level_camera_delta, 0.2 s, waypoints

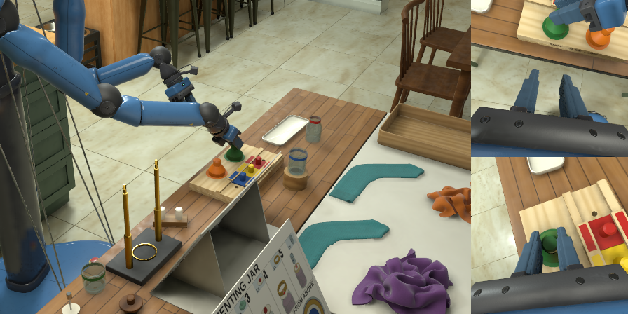R 47 1048 1771, 42 74 53, 78 0 -63, 25. L -98 987 1849, 53 80 -27, -45 0 -89, 33. Base. Camera 1133, 2 53 85, 100 -4 0

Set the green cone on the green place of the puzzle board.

R500500500500500500515 B500500500
